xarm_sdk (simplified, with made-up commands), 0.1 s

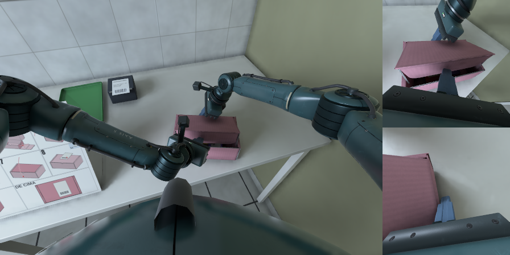R 613 -80 877, 19 38 -91, 98 -10 17, 0. L 450 -54 928, 69 -43 -58, -52 -85 1, 0. Base. Head -4 49. Camera 106 -5 1398, 65 -4 -76, -6 -100 0
right.set_servo_cartesian([613.0, -80.4, 876.6, 169.6, -22.9, 88.4])
right.set_gripper_position(0)
left.set_servo_cartesian([449.8, -54.5, 927.6, 179.0, -54.5, -30.8])
left.set_gripper_position(0)
base.move(0.0, 0.0, 0.0)
head.move(-3.7, 49.3)

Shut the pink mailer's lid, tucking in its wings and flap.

right.set_servo_cartesian([614.3, -80.4, 871.4, 165.3, -22.2, 90.5])
left.set_servo_cartesian([445.8, -53.3, 921.6, 179.0, -54.5, -30.3])
base.move(0.1, 0.2, 0.0)
head.move(-3.7, 49.2)
